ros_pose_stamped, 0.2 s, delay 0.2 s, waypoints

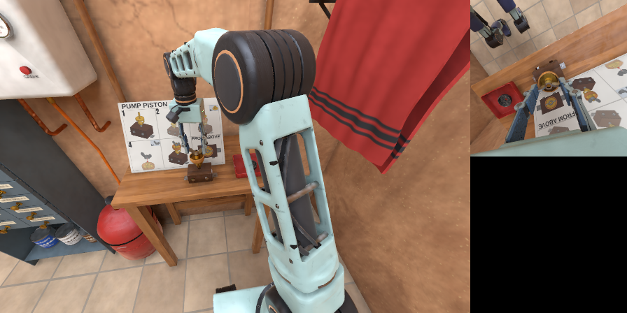R 523 206 162, -1 0 -100, 18 98 0, 52. Base. Camera 3 124 557, 75 -10 -66, -13 -99 0
pose: {position: {x: 0.5230, y: 0.2061, z: 0.1622}, orientation: {x: -0.091, y: -0.996, z: 0.000, w: 0.003}}
gripper: {position: 0.0518}
base: {forward: 0.0000, left: 0.0000, turn_left: 0.000}

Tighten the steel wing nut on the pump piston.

pose: {position: {x: 0.5230, y: 0.2060, z: 0.1612}, orientation: {x: -0.326, y: -0.946, z: 0.001, w: 0.003}}
gripper: {position: 0.0421}
base: {forward: 0.0001, left: 0.0002, turn_left: 0.000}
